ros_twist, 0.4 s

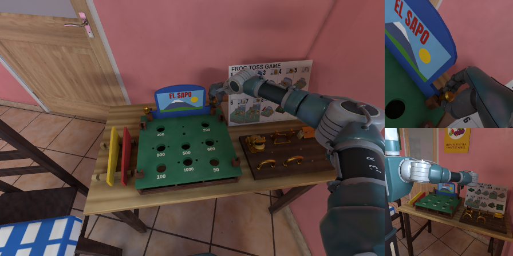R 718 -203 134, 8 2 -100, 94 33 9, 14, tips 14 31 124, 23 60 125, 6 60 125, -10 43 56, -22 42 51. Base. Head -8 50. Camera 130 -15 672, 63 -9 -77, -14 -99 0

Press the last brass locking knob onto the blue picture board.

twist: {linear: {x: -0.003, y: 0.001, z: -0.030}, angular: {x: 0.00, y: 0.00, z: 0.00}}
gripper: {position: 0.000}
thumb: {thumb_x: 0.000, thumb_y: 0.000, thumb_z: 0.000}
index: {index_x: 0.001, index_y: 0.003, index_z: 0.000}
middle: {middle_x: -0.002, middle_y: 0.004, middle_z: 0.000}
ring: {ring_x: 0.000, ring_y: 0.000, ring_z: 0.000}
little: {little_x: 0.000, little_y: 0.000, little_z: 0.000}
cmd_vel: {linear: {x: 0.000, y: 0.000}, angular: {z: 0.000}}
head: {pan: 0.00, tilt: 0.00}
